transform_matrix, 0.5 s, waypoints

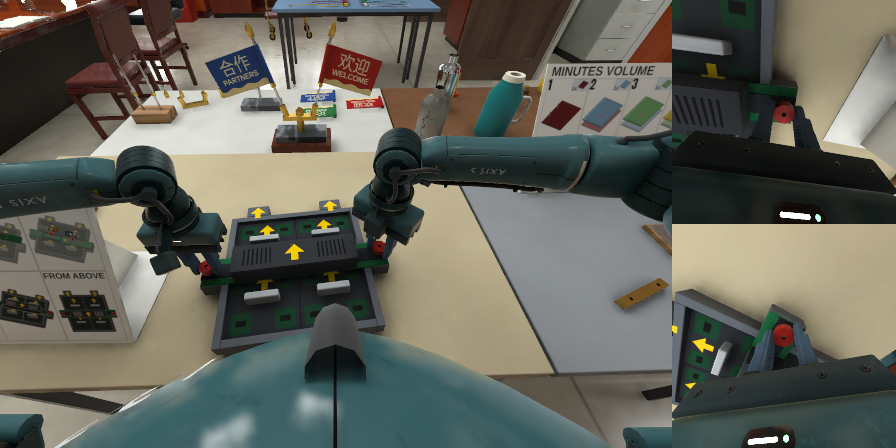R 417 -87 56, 0 0 -100, -64 -77 0, 27. L 372 240 56, -1 0 -100, -3 100 0, 26. Base. Head 0 49. Camera 107 0 476, 66 0 -75, 0 -100 0
right matrix: 0.768 -0.640 0.001 0.417 -0.640 -0.768 -0.001 -0.087 0.001 0.000 -1.000 0.056; gripper: 0.027
left matrix: -0.999 -0.032 -0.014 0.372 -0.032 0.999 0.003 0.240 0.014 0.004 -1.000 0.056; gripper: 0.026
base: 0.000 0.000 0.000
head: -0.002 0.848

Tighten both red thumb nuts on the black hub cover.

right matrix: 0.004 -1.000 0.000 0.419 -1.000 -0.004 -0.001 -0.087 0.001 0.000 -1.000 0.056; gripper: 0.000
left matrix: -0.667 0.745 -0.003 0.373 0.745 0.667 0.006 0.239 0.007 0.001 -1.000 0.056; gripper: 0.000
